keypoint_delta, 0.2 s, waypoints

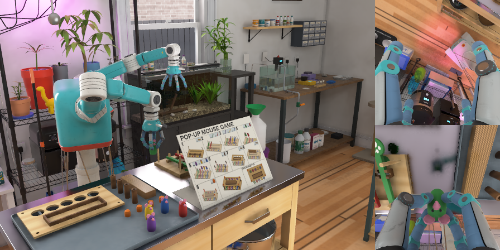R -163 548 1479, 0 100 0, -100 0 7, 24, tips 0 -18 123, 17 0 123, 0 20 122, -21 0 122. L -87 399 2070, 0 100 0, 35 0 -94, 126, tips 0 73 123, 73 0 123, 0 -73 123, -73 0 123. Base. Camera 1625, -1 29 96, 100 2 0

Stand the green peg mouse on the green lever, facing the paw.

R537498593486500500514500498t500508497i486500493m500488495r512500495 L501501500500499500499499500 B500500499
